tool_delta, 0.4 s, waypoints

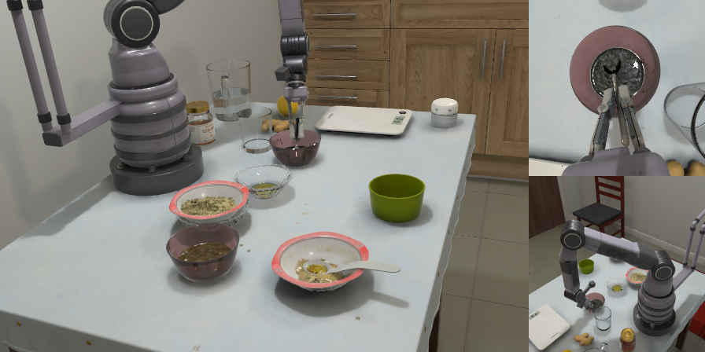R 35 468 1200, -6 88 -48, -99 0 12, 5. Camera 524, -4 43 90, 100 8 0

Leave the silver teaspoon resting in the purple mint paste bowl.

R502505481500544499495
